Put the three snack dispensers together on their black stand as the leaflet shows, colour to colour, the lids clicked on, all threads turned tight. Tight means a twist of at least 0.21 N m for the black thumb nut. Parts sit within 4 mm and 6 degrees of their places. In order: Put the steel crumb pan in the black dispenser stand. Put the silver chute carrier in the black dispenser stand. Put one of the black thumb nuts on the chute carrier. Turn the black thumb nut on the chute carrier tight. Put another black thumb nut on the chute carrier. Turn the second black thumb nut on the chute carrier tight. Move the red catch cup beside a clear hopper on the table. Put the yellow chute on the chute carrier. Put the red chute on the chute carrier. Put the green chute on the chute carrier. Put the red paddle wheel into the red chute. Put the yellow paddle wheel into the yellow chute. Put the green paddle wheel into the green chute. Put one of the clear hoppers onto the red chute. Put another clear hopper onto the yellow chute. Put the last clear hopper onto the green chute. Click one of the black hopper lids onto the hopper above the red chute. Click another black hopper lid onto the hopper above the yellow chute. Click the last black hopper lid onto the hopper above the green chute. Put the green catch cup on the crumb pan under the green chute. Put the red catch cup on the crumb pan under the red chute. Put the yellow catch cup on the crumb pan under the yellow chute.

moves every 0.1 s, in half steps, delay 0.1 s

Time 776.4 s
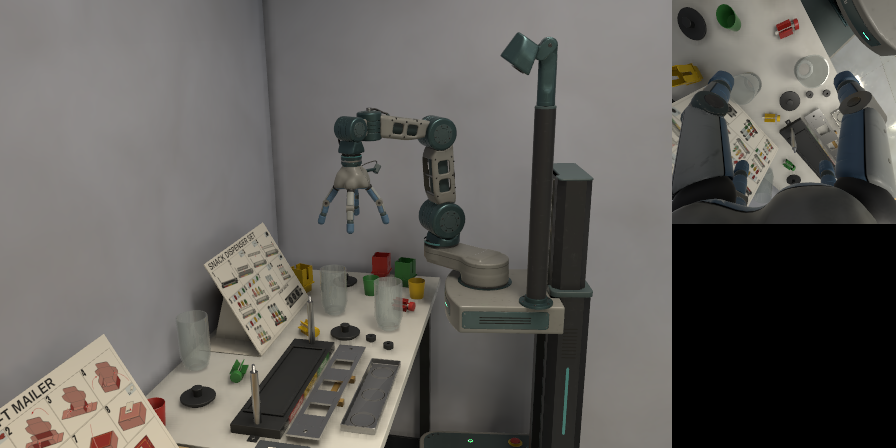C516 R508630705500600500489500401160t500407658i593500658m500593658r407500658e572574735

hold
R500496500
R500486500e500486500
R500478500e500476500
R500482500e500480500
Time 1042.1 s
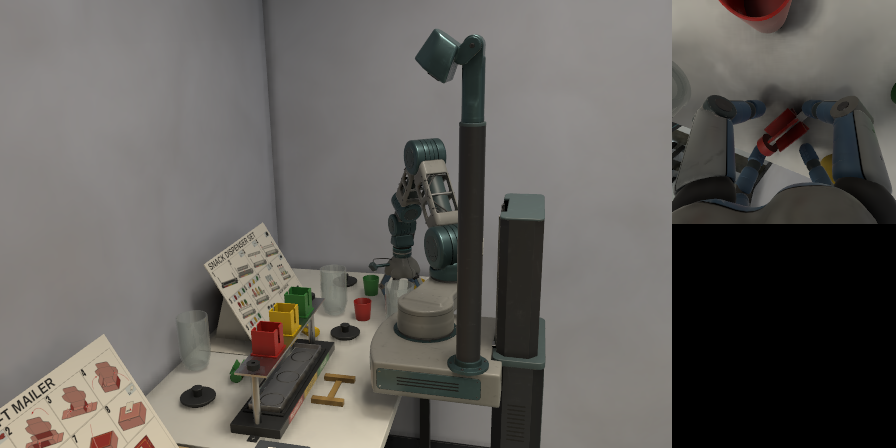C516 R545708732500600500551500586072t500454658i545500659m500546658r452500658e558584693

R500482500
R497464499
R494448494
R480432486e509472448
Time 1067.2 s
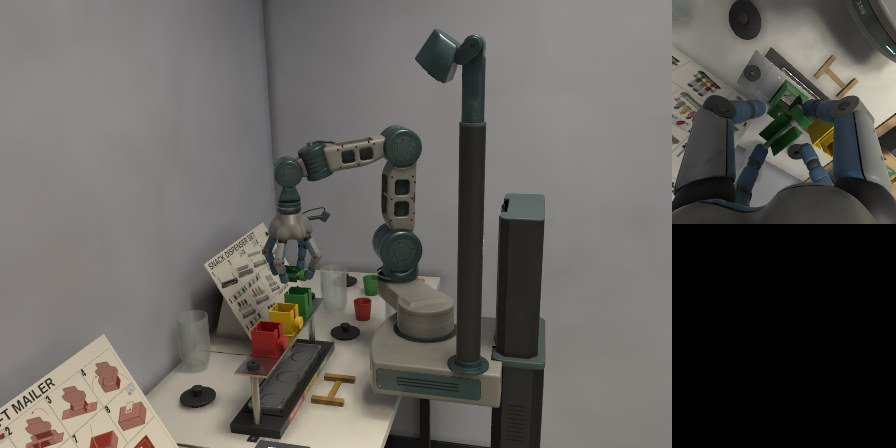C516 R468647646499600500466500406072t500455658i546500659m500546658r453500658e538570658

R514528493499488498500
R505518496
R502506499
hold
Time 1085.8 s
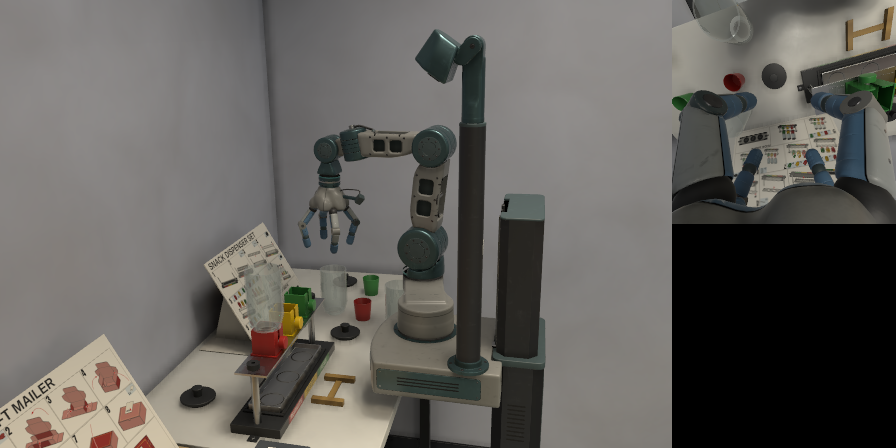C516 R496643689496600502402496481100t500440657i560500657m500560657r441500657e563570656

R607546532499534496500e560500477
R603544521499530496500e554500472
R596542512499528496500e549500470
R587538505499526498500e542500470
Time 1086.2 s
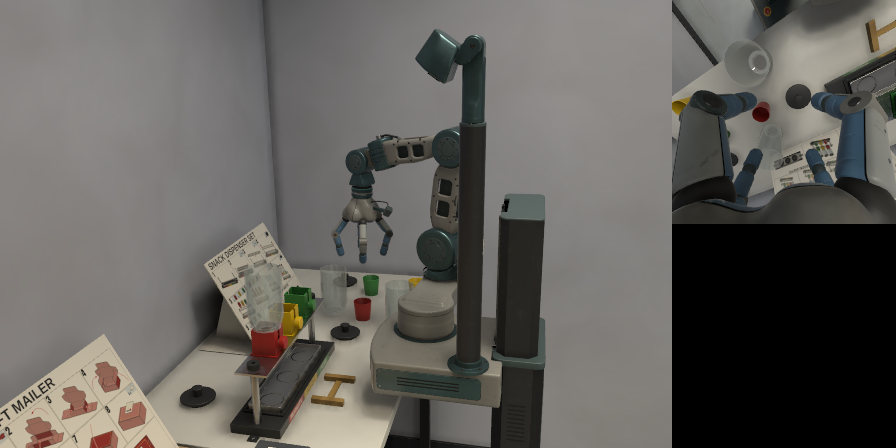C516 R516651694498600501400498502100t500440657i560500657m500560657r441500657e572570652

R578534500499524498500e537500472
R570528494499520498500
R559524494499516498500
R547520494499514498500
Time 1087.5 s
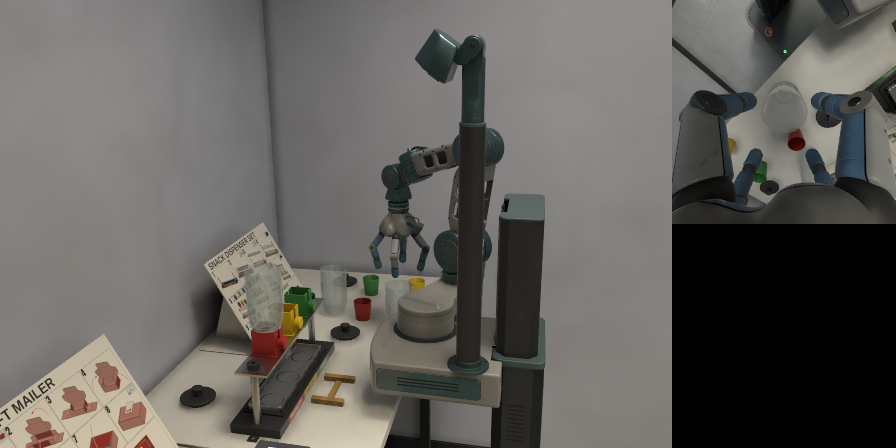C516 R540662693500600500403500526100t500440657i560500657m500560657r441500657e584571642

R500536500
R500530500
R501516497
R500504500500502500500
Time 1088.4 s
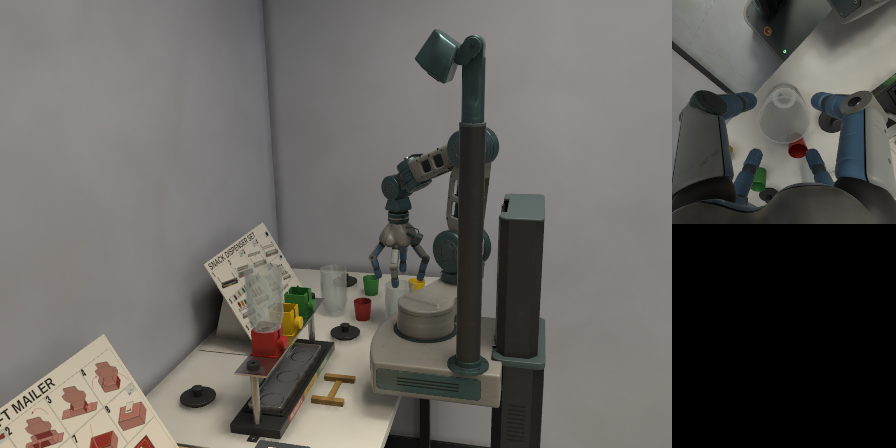C516 R540669693500600500404500527100t500440657i560500657m500560657r441500657e581570645

R500528500
R500528500
R500528500
R498528501
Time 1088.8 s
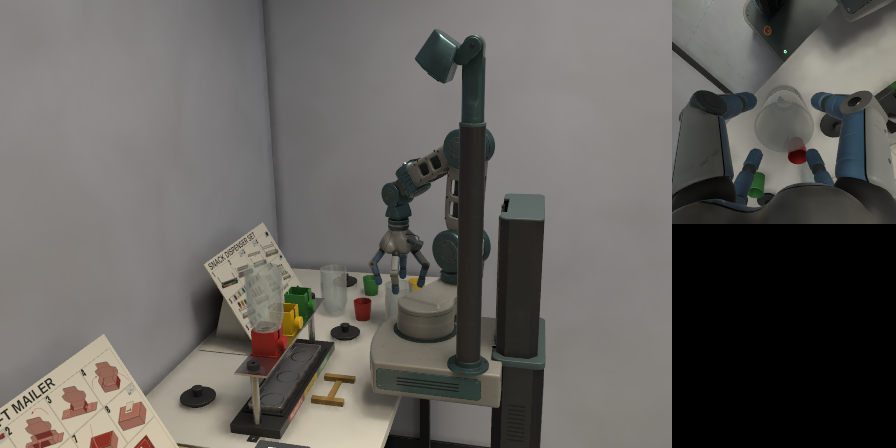C516 R540675693500600500403500526100t500440657i560500657m500560657r441500657e578570648

R500528500
R500528500
R500526500e495504515
R500522500e496506512
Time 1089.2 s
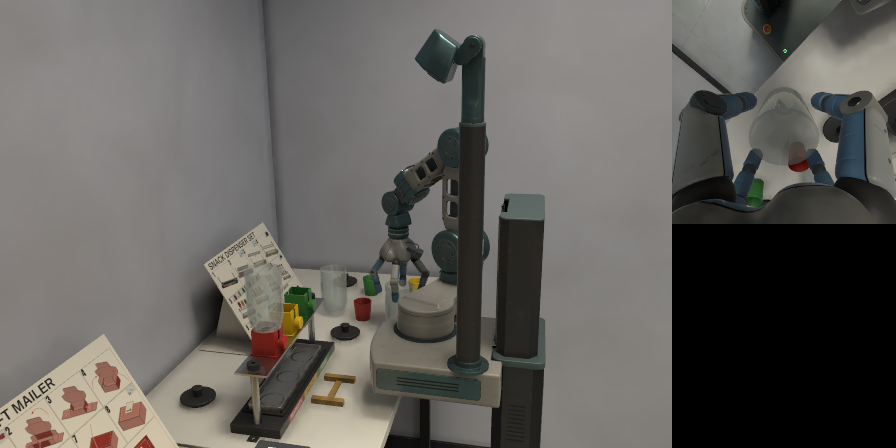C516 R539682693500600500403500526100t500440657i560500657m500560657r441500657e576570652

R501512497e497504503
R498504501e500500500
Re502500499
hold
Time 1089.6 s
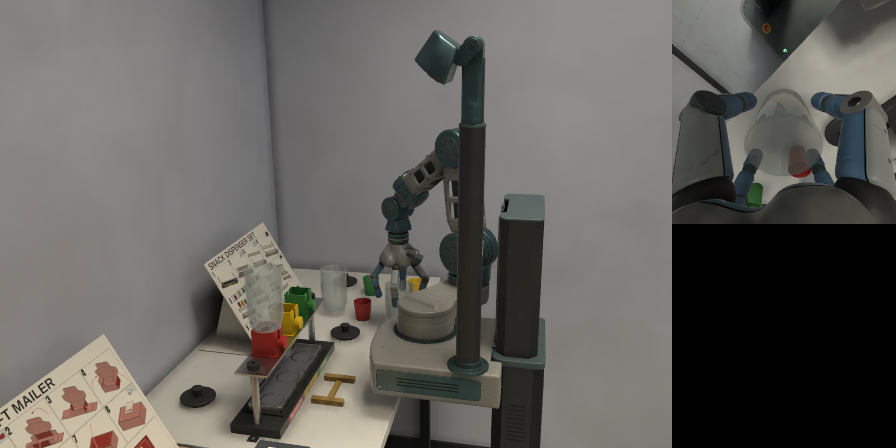C516 R539684693500600500403500526100t500440657i560500657m500560657r441500657e575571652

Rt500505500i495500500m500495500r505500500
hold
Rt500505500i495500500m500495500r505500500
Rt500505500i495500500m500495500r505500500
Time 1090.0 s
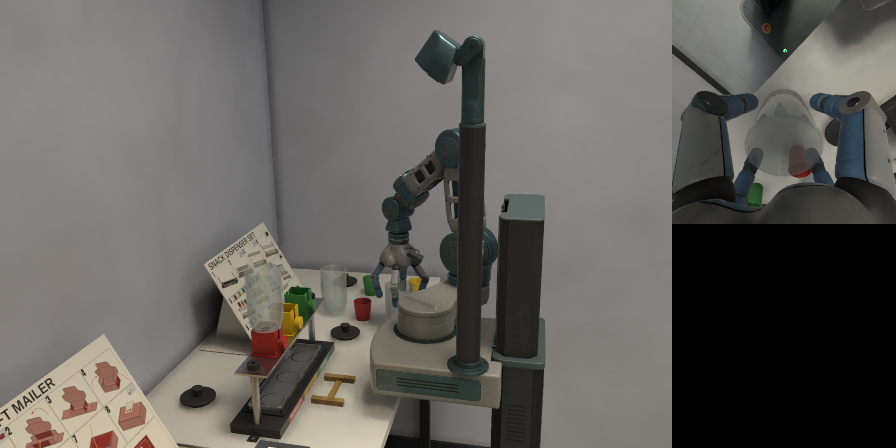C516 R540684693500600500403500526094t500444657i557500657m500557657r444500657e575571652

Rt500505500i495500500m500495500r505500500
Rt500505500i495500500m500495500r505500500
Rt500505500i495500500m500495500r505500500
Rt500504500i495500500m500495500r505500500
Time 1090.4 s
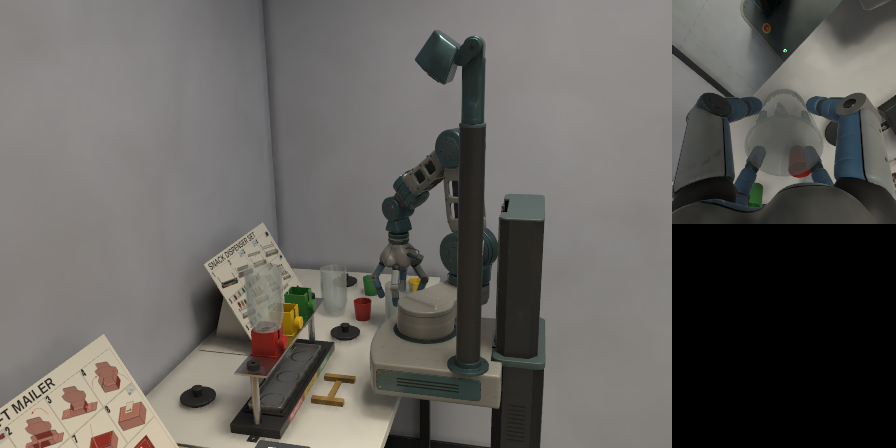C516 R540684693500600500403500526083t500449657i551500657m500551657r449500657e575571652

Rt500499500i495500500m500499500r501500500
Rt500503500i494500499m500494499r506500499
Rt500510498i486500497m500485497r515500497
Rt500516496i477500494m500476494r524500494
R500498500t500516496i476500493m500476493r525500493
R500492500
R498482501
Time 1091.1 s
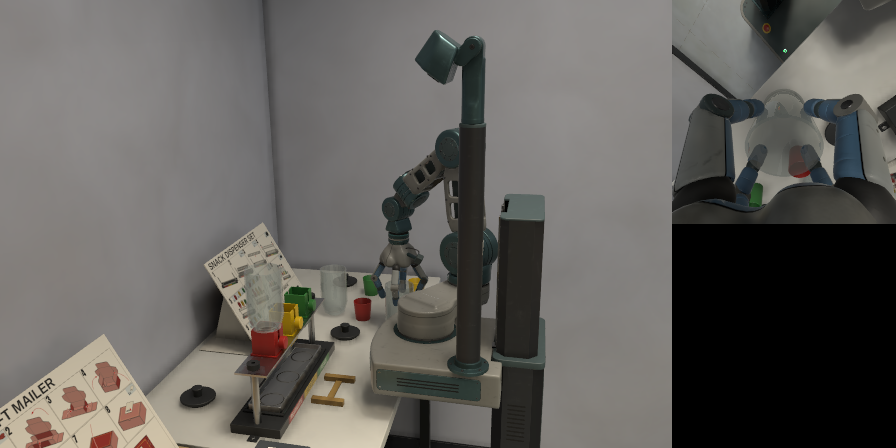C516 R540684693500600500403500526077t500453657i548500657m500548657r452500657e575571652

R496466499m500476494
R493450498
R480432497500496500500
R463420496500494500500
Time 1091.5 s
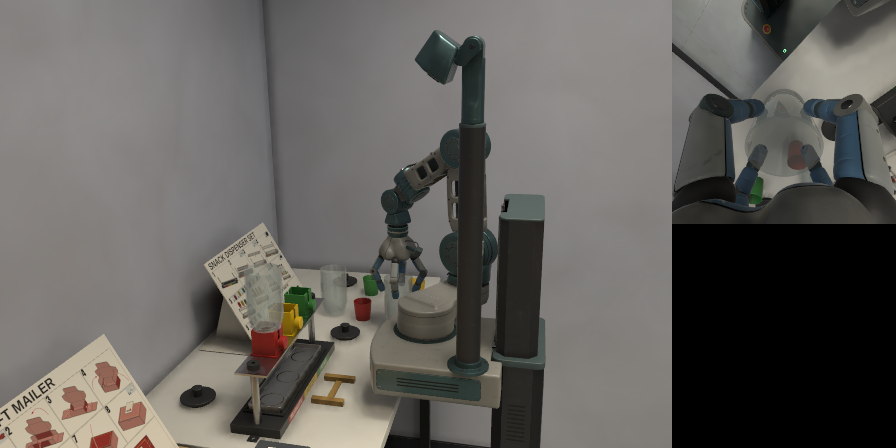C516 R538675692500600500403500525077t500453657i548500657m500548657r452500657e580570647

R444418492500490500500
R432420488500488500500
R423426485497486499500
R419430480497484499500
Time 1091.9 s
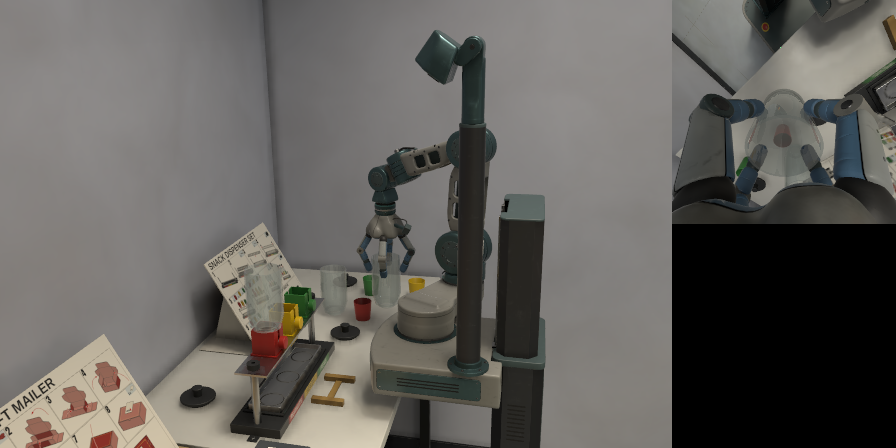C516 R528660691500600501402500519077t500453657i548500657m500548657r452500657e581571647

R415436475500484500500
R415438469500482500500
R414442463498482501500
R413446459498482501500
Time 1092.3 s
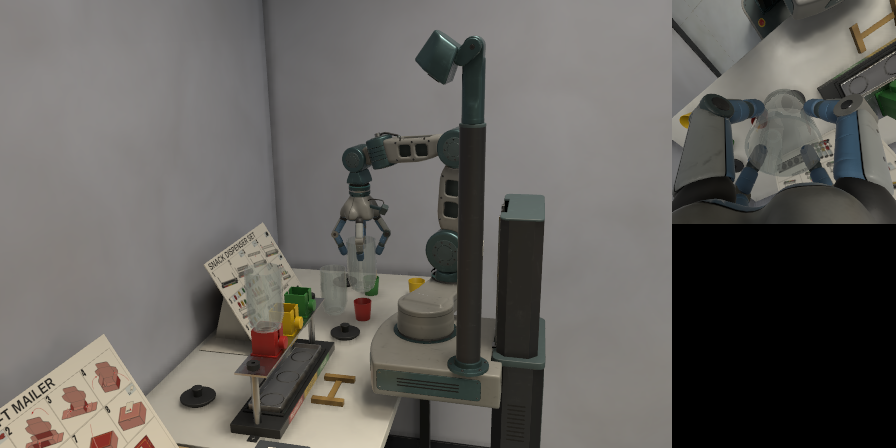C516 R508644684501600500400501505077t500453657i548500657m500548657r452500657e571570654

R417448453500480500500
R419450446500478500500e443498514
R423454438501478502500
R431458431499480503500
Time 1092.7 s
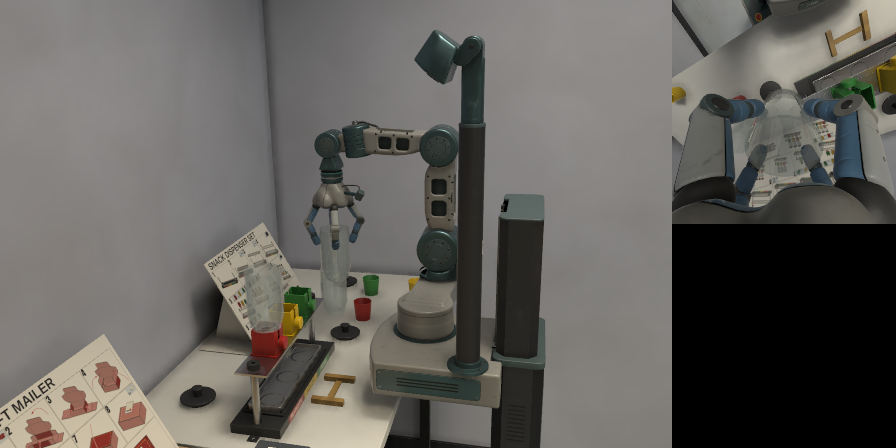C516 R491632674501600500400501490077t500453657i548500657m500548657r452500657e559570658

R429460428498478501500
R434464422500478500500
R444468414500478500500
R451472409500480500500
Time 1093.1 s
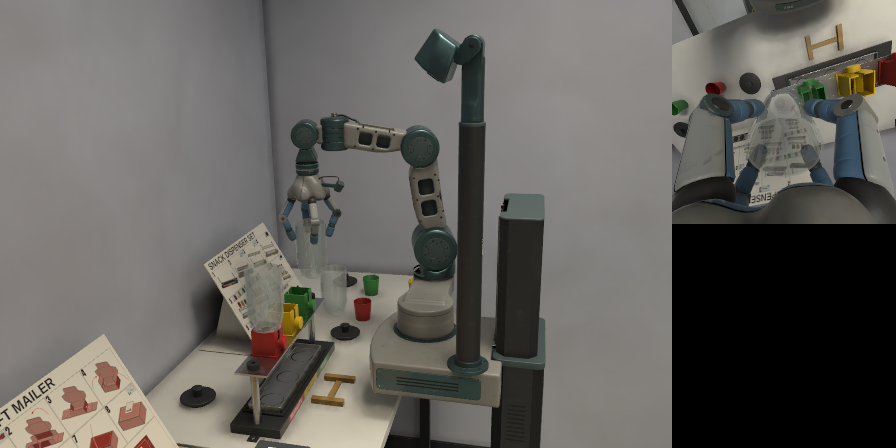C516 R476624657500600500403500475077t500453657i548500657m500548657r452500657e545571659

R453478404498480501500
R458484400498480501500
R466492398500480500500e446512473
R473502401501480502500
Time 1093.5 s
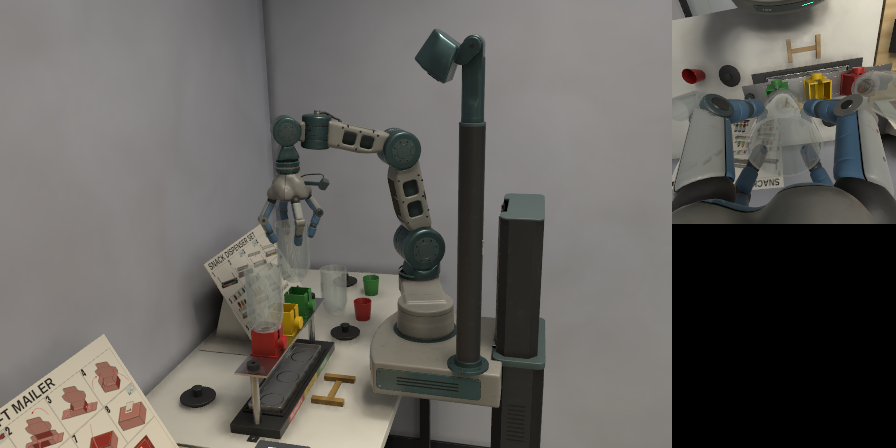C516 R467620636501600500408500460077t500453657i548500657m500548657r452500657e532572655

R483514417498484501500
R486526437498488501500
R493532462
R498530484
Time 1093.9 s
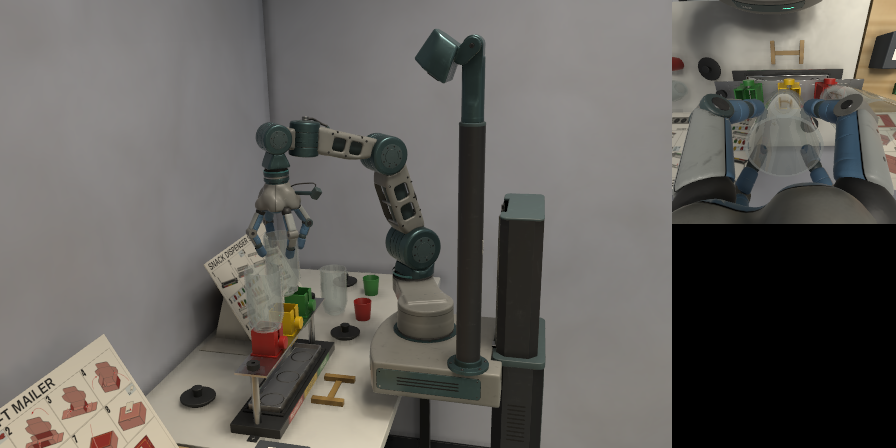C516 R463623621500600500413501451077t500453657i548500657m500548657r452500657e527573651

R501520496
R500506500500498500500
hold
hold
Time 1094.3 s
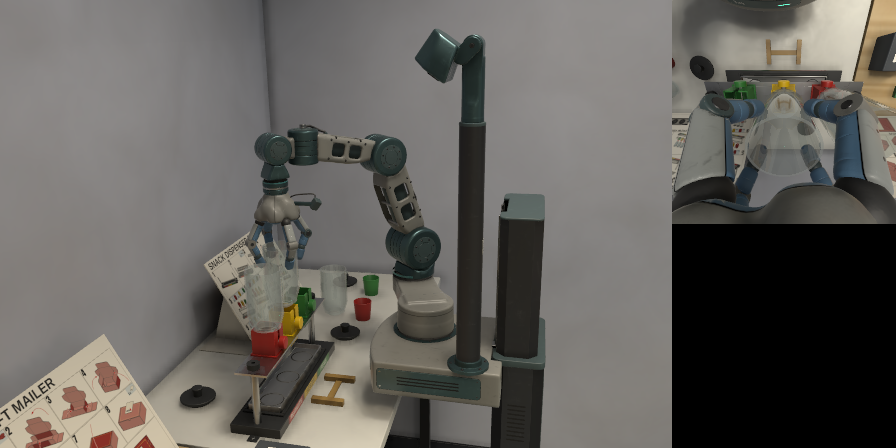C516 R463627619500600500413500450077t500453657i548500657m500548657r452500657e526574650

R499508503
R499516504499500503500
R501518504
R501514502
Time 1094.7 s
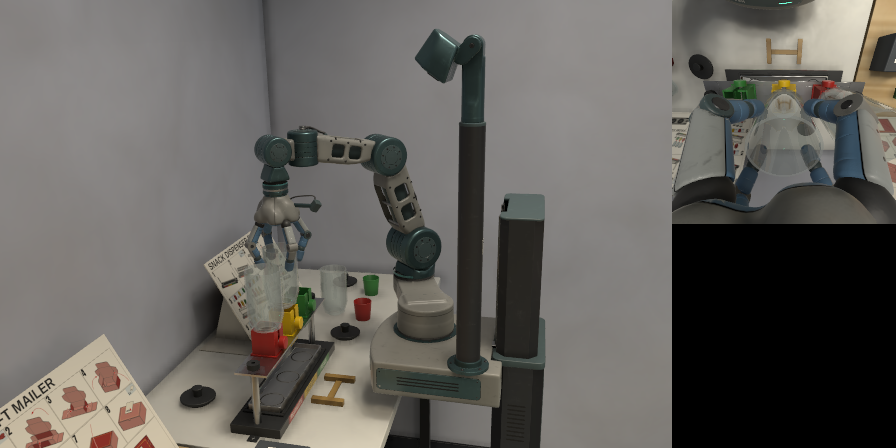C516 R463630619499600500413499450077t500453657i548500657m500548657r452500657e528573651

R499512498
R500512500
hold
R500500500
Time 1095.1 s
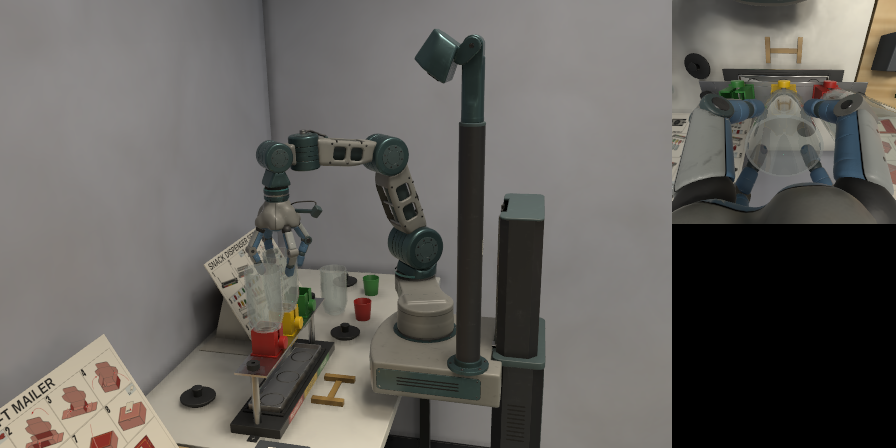C516 R463632619499600500414499450077t500453657i548500657m500548657r452500657e528574651

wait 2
R500500500t500511498i482500496m499482496r518500496
Rt500504499i494500499m500494499r506500499
Rt500499500i501500500m500501500r499500500
Rt500497500i503500500m500503500r497500500
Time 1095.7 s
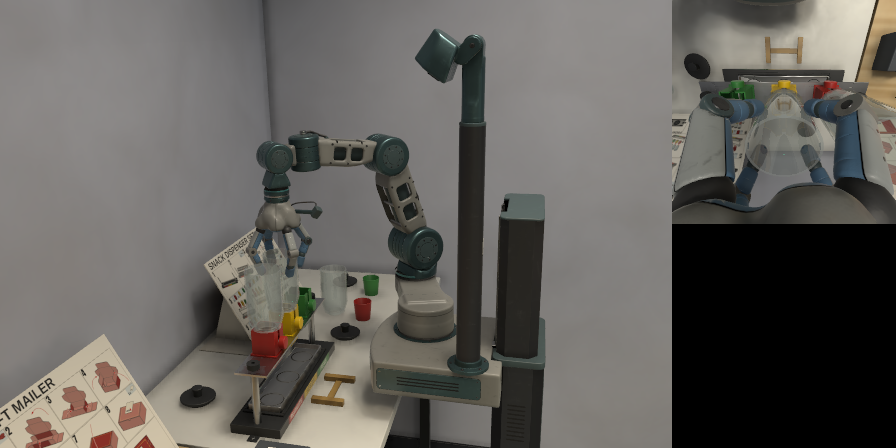C516 R463632619499600500413499450079t500452657i549500657m500549657r451500657e528574651

Rt500495500i505500500m500505500r495500500
Rt500489500i511500500m500511500r489500500
Rm500509500r491500500
Rt500494501i506500500m500506500
Rr498500500
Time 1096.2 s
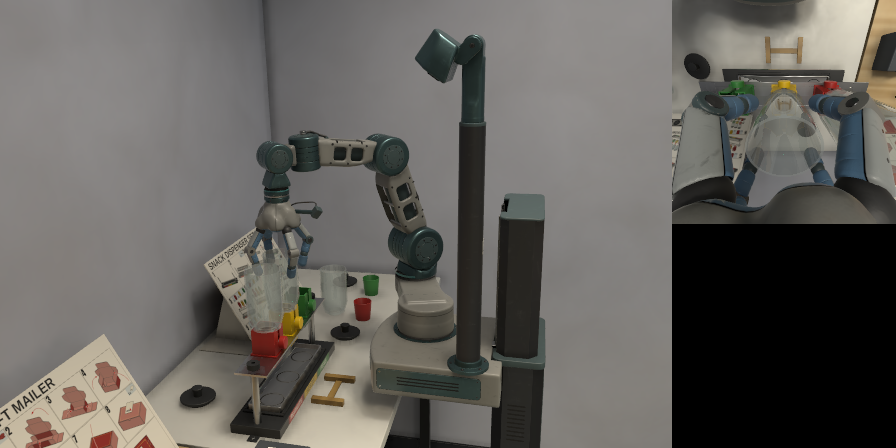C516 R463632619499600500413499450097t500442657i558500657m500558657r442500657e528574651

hold
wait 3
R500494500
R500484500
R500468500e491492510
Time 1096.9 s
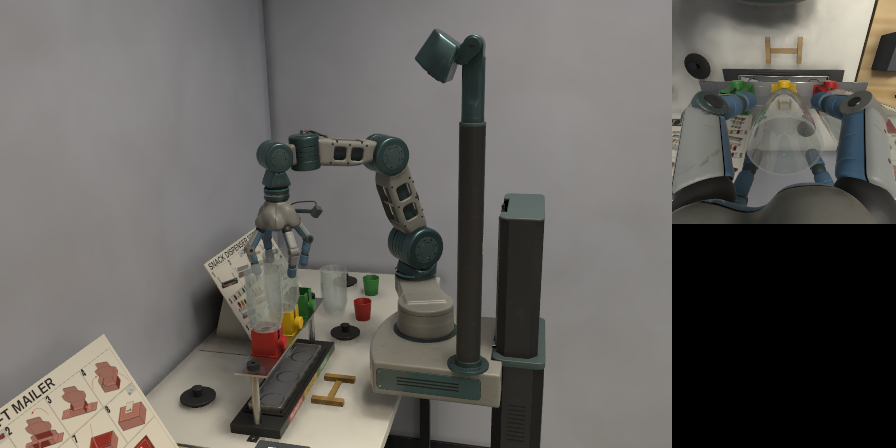C516 R463631619499600500413499450101t500440658i559500657m500560657r441500657e528573651

R501456502e485484516
R498444501e484484510
R501436502499502498500e486490503
R507442514501506497500
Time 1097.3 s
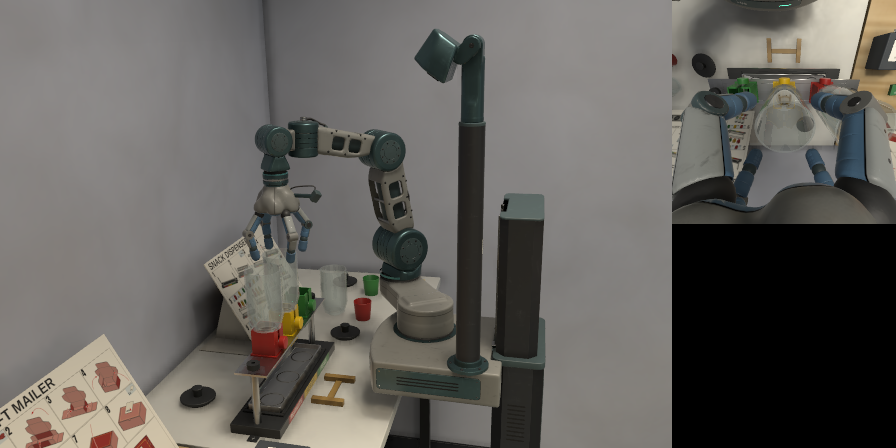C516 R463621619499600499413499450101t500440658i559500657m500560657r441500657e526571653

R510460535502512499500
R516478562500520500500
R521494582500526500500
R523508594502532499500
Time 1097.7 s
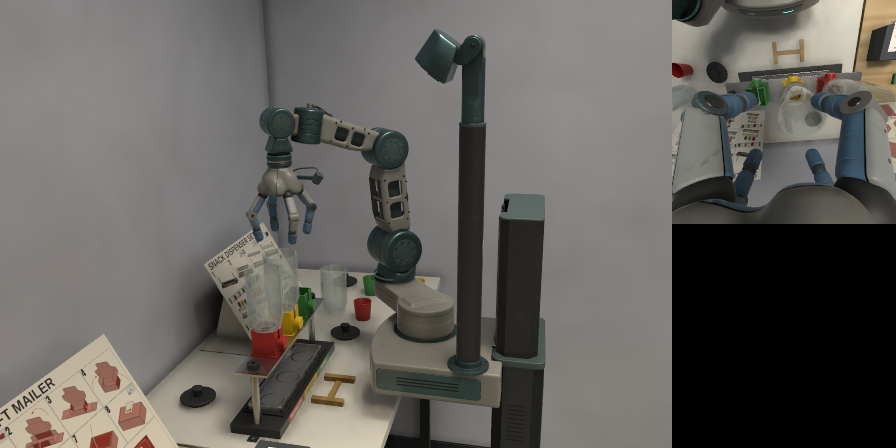C516 R465614629499600499408499460101t500440658i559500657m500560657r441500657e528570655

R526520601502534499500
R528526603500534500500
R527530601500534500500
R525534599500534500500
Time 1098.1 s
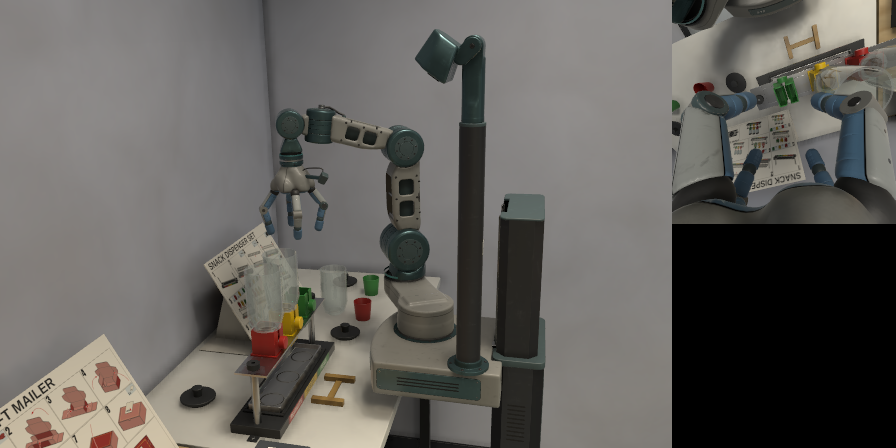C516 R471618651499600499401499484101t500440658i559500657m500560657r441500657e539570659

R525538599502534499500
R525540599502534499500
R524544598502532499500
R524546598500532500500
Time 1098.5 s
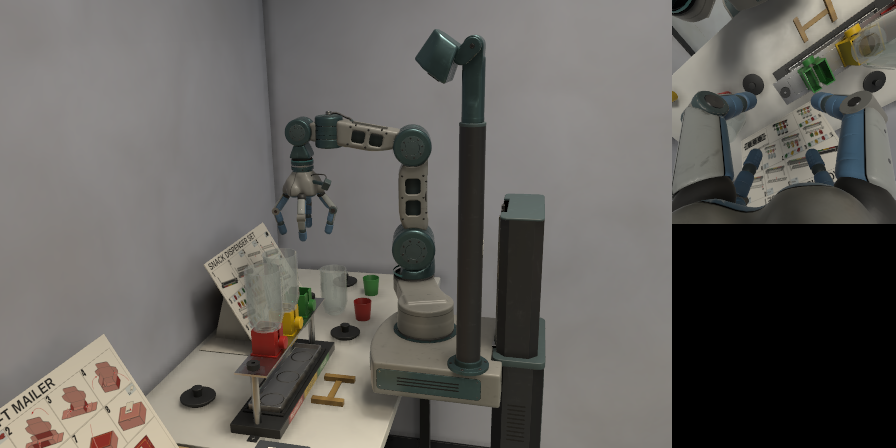C516 R476626672500600500400500510101t500440658i559500657m500560657r441500657e546570660

R525548595500532500500e508504516
R525548593501532502500
R525550593501532502500
R520552593501530502500
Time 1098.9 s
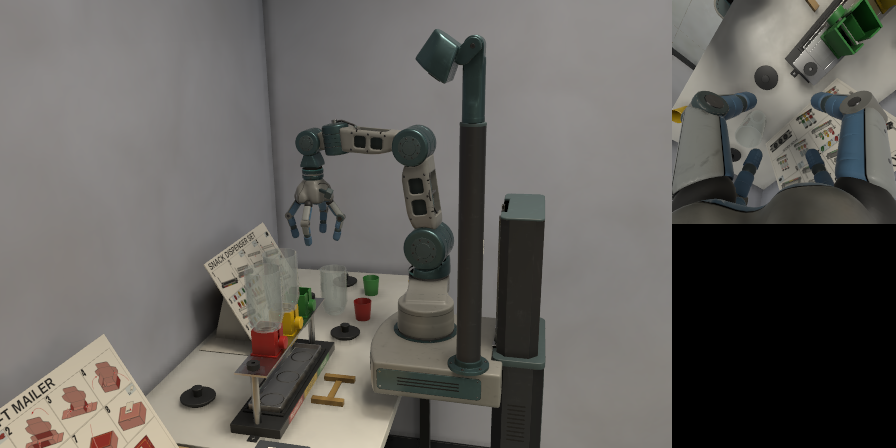C516 R482637693500600499406500533101t500440658i559500657m500560657r441500657e548571663

R520552593502530499500
R523554589502530499500
R521558588503530501500
R520562586503528501500
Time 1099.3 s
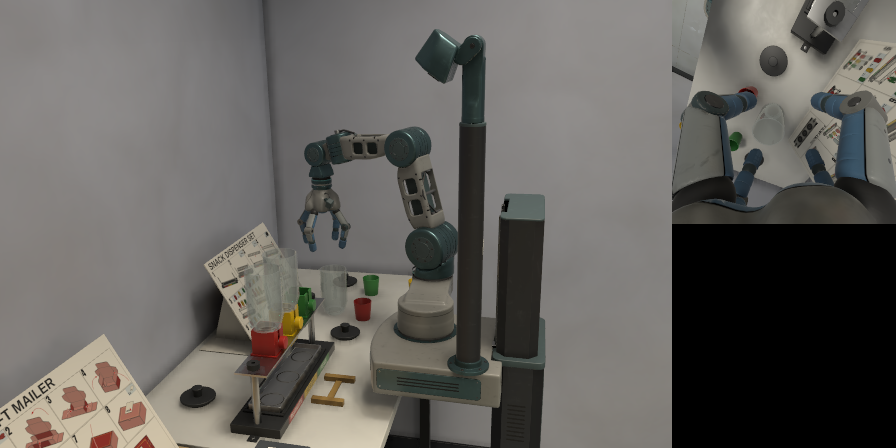C516 R487649712500600499416501554101t500440658i559500657m500560657r441500657e544572670

R521564582503526501500
R515564567502522499500
R509560550502518499500
R504550528
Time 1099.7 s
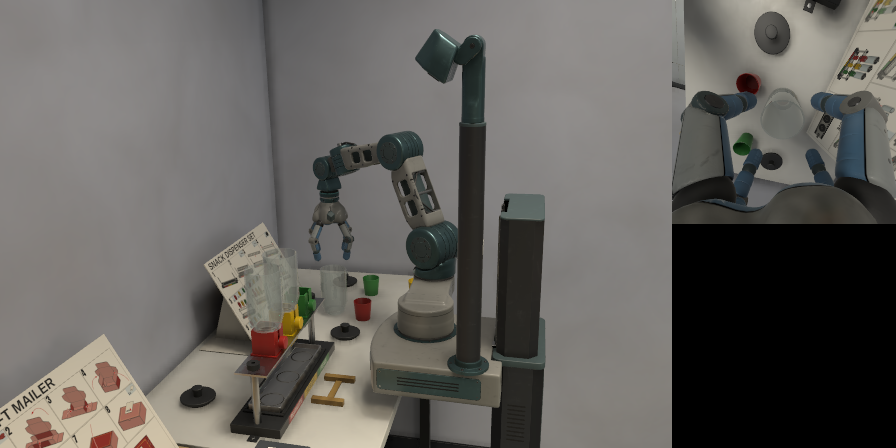C516 R491664730500600499429501570101t500440658i559500657m500560657r441500657e539577681

R501538510503504501500
R500522500
hold
hold
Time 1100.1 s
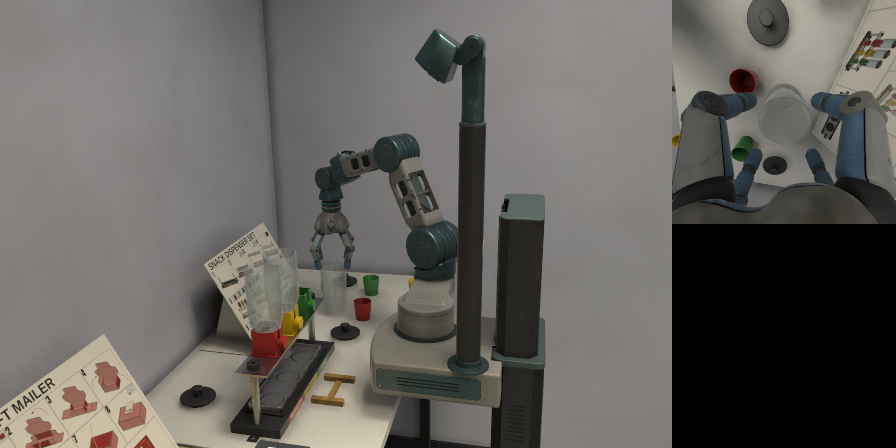C516 R491669731499600499430500571101t500440658i559500657m500560657r441500657e538578683

hold
hold
hold
R498512501501498497500
R496528501
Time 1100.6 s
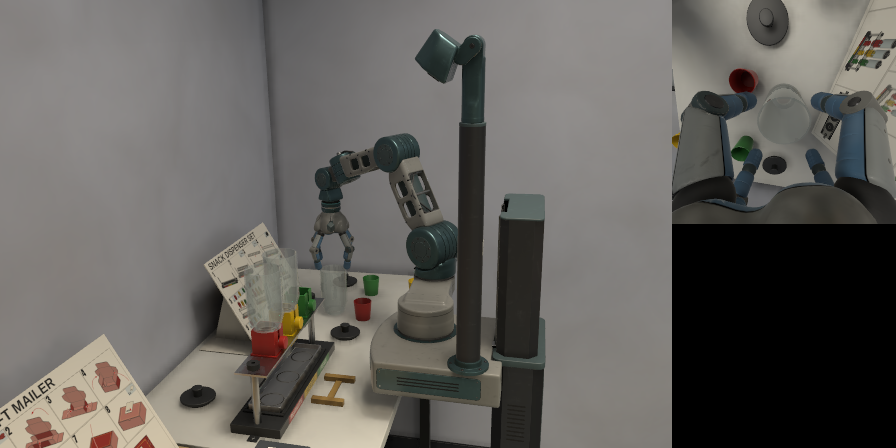C516 R491670731499600500430500571101t500440658i559500657m500560657r441500657e538578682

R498536501
R500538500
R502538499e496516512
R500538500
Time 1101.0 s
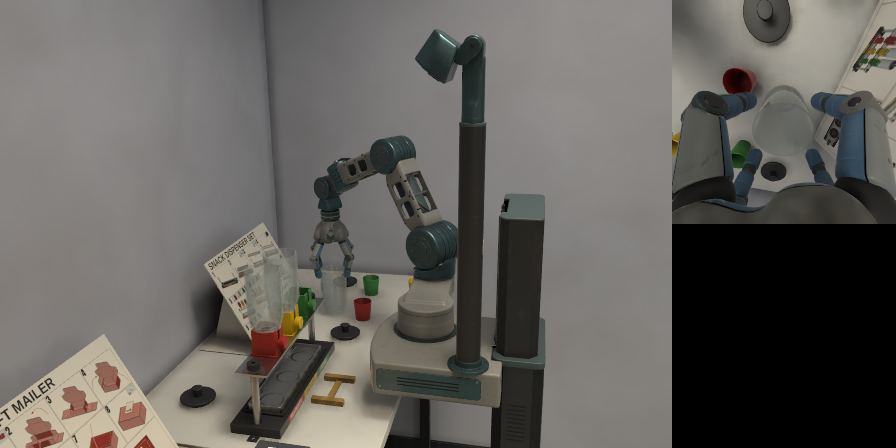C516 R491678731501600500429500571101t500440658i559500657m500560657r441500657e535581685

R500532500
R499524498
R500514500
hold
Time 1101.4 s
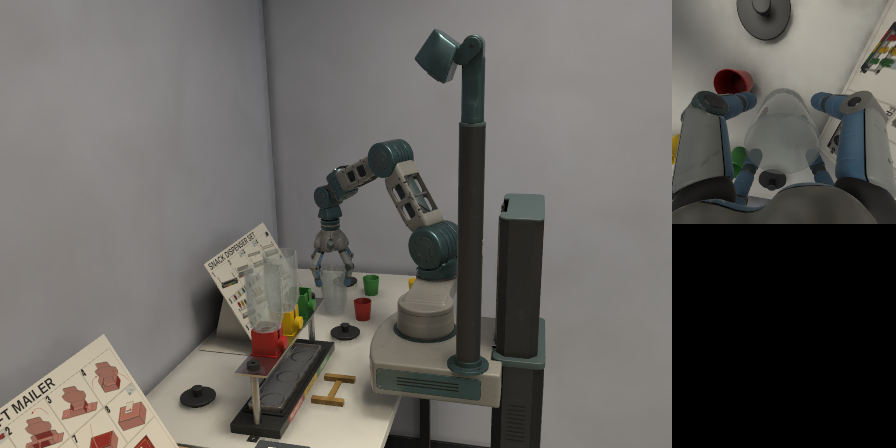C516 R491684731501600500429500571101t500440658i559500657m500560657r441500657e534583686

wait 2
Rt500505500i495500500m500495500r505500500
hold
Rt500505500i495500500m500495500r505500500
Rt500505500i495500500m500495500r505500500
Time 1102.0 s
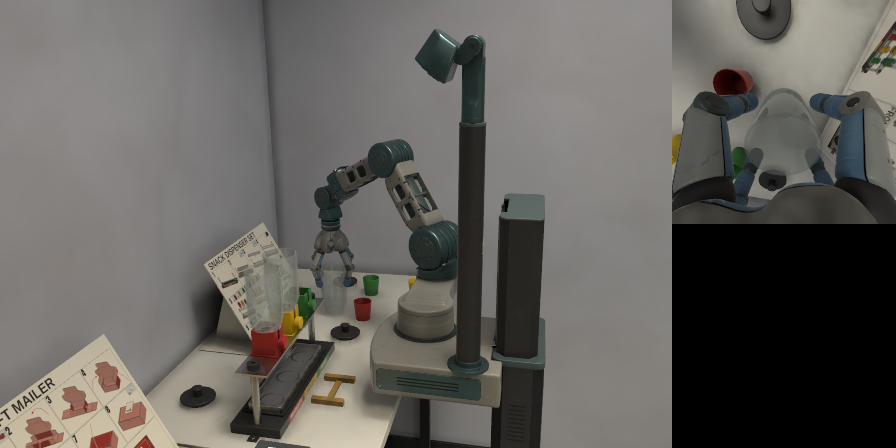C516 R491684731500600500429500571094t500444658i556500657m500557657r443500658e534583686

Rt500505500i495500500m500495500r505500500
Rt500505500i495500500m500495500r505500500
Rt500505500i495500500m500495500r505500500
Rt500506500i495500500m500495500r505500500
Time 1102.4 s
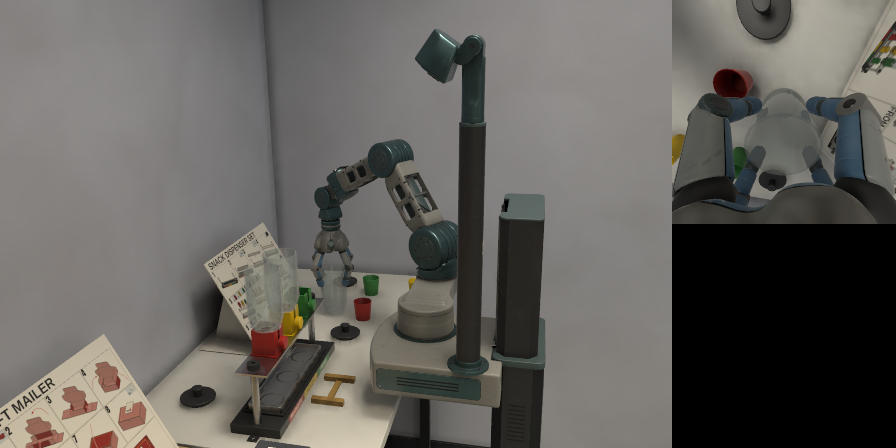C516 R491684731500600500429500571082t500450658i551500658m500551657r449500658e534583686

Rt500500499i499500500m500495500r505500500
Rt500504499i494500499m500494499r506500499
Rt500511498i485500497m500485497r515500497
Rt500517496i476500494m500477494r523500494
Rt500517495i475500493m500476493r524500493
R500492500t500516496
R499482498
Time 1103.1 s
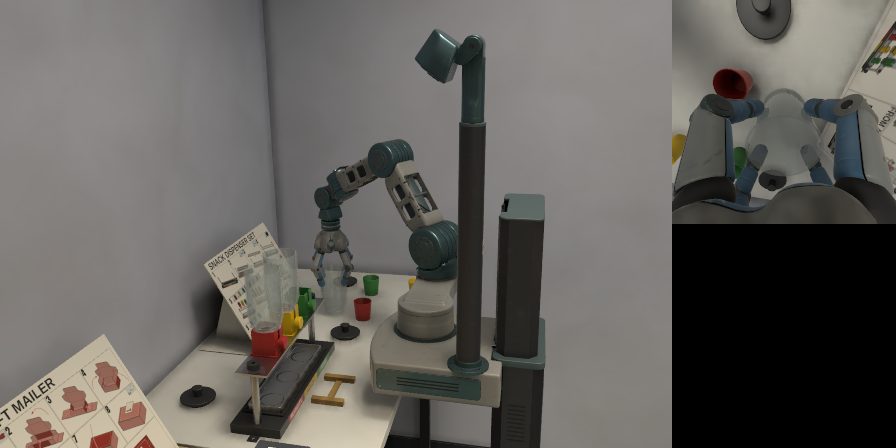C516 R491684731500600500429500571077t500452657i548500657m500548657r452500657e534583686

R497466492500496500500
R496452484500492500500
R492440467500486500500
R487432447500478500500
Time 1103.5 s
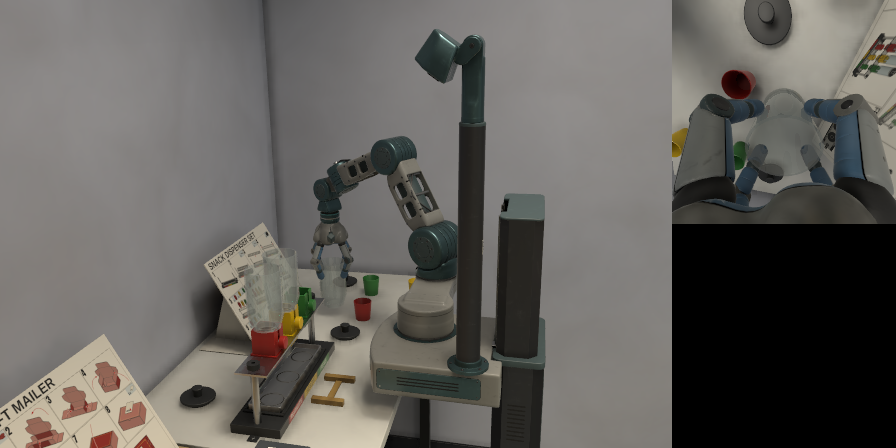C516 R490676729500600500426500568077t500452657i548500657m500548657r452500657e536580684

R482426432500470500500
R479426425499468498500
R480430420497466499500
R479432418497464499500
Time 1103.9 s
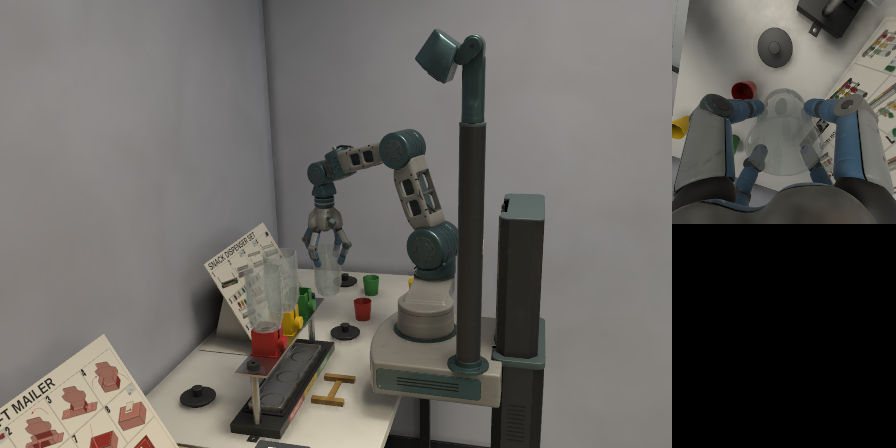C516 R487660714500600501413500550077t500452657i548500657m500548657r452500657e541574674

R479434416499462498500
R478436414499462498500
R477438413497462499500
R478440414498462501500
